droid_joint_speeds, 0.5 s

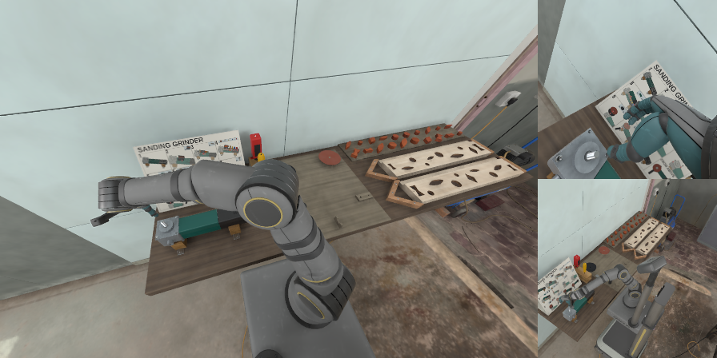R joints -32 27 34 86 127 -56 -106, 399 404 189, -1 0 -100, 98 18 -1, 49, tips 13 9 105, 18 70 106, 3 70 105. Torso joints 586. Base. Camera 14 140 675, 63 -17 -76, -27 -96 0

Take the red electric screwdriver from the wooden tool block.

[0.50, -0.03, 0.03, -0.14, 0.23, 0.10, -0.55, 0.26, 0.000, 0.000, 0.000, 0.000, 0.000, 0.000, 0.000, 0.000, 0.000, 0.000, 0.000, 0.000, 0.000]
